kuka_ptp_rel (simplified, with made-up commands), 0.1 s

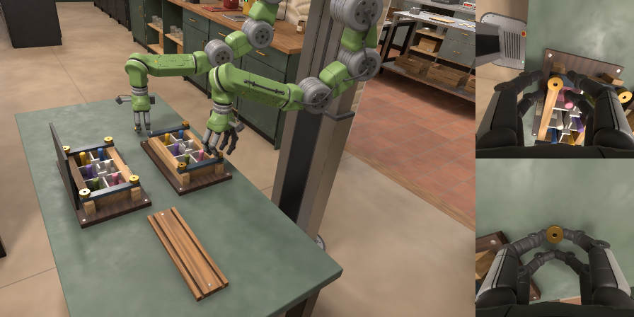R joints 14 9 42 40 145 109 -123, 553 -313 25, 0 -1 -100, -27 -96 0, 18, tips 18 -17 146, 18 17 146, -18 5 142, -18 -6 141. L joints -20 -21 59 70 128 137 -21, 433 69 96, 1 0 -100, 98 18 1, 36, tips 19 26 147, 18 -26 147, -18 -26 147, -18 26 146. Torso joints 832. Base. Camera 964 850 697, -51 -66 -55, -82 57 9

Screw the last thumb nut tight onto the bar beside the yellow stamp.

R: PTP_REL {A1 -0.65, A2 -1.39, A3 2.70, A4 0.72, A5 -1.54, A6 2.89, A7 -2.03}
R: GRIP(3.1)
R: SET_thumb({thumb_x 0.0, thumb_y -1.0, thumb_z 0.7})
R: SET_index({index_x 0.0, index_y 1.0, index_z 1.0})
R: SET_middle({middle_x 0.0, middle_y 1.6, middle_z 1.0})
R: SET_ring({ring_x 0.0, ring_y -0.9, ring_z 1.0})
L: PTP_REL {A1 0.08, A2 1.11, A3 -2.20, A4 1.79, A5 -0.80, A6 1.36, A7 11.36}
L: GRIP(35.8)
